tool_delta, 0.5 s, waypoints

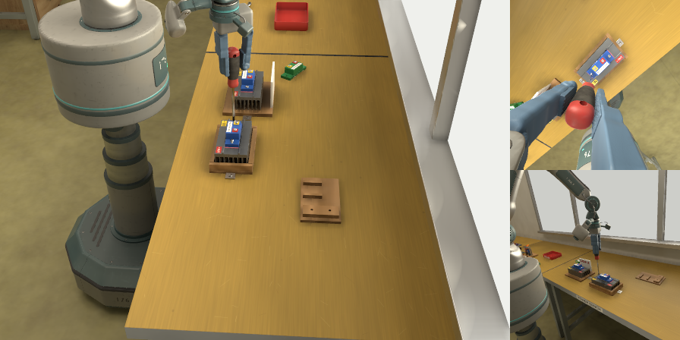R -72 661 1230, -1 100 5, -92 1 -40, 31. Base. Camera 1666, -1 62 79, 100 1 0

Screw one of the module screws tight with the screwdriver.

R504498500500500500469 B500500500
